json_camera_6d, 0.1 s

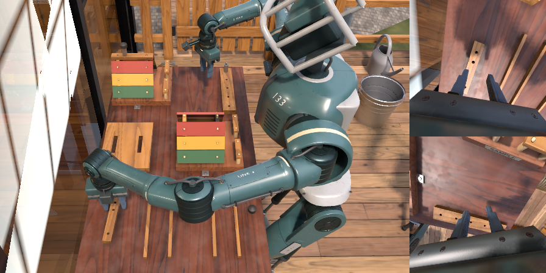R 7 -257 1617, -2 69 72, -52 -63 58, 38. L -269 204 1226, 4 65 76, 100 -8 1, 42. Base. Camera 1098, 2 -69 -72
{"right": {"position": [0.007, -0.257, 1.617], "rotation": [-0.852, 0.366, -0.375, -0.524, -0.626, 0.578], "gripper": 0.038}, "left": {"position": [-0.269, 0.204, 1.226], "rotation": [-0.070, -0.758, 0.649, 0.997, -0.079, 0.014], "gripper": 0.042}, "base": [0.000, 0.000, 0.000]}

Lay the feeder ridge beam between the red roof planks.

{"right": {"position": [0.007, -0.257, 1.617], "rotation": [-0.852, 0.366, -0.375, -0.524, -0.626, 0.578], "gripper": 0.038}, "left": {"position": [-0.282, 0.222, 1.228], "rotation": [0.018, -0.730, 0.683, 1.000, 0.020, -0.006], "gripper": 0.042}, "base": [0.000, 0.000, 0.000]}
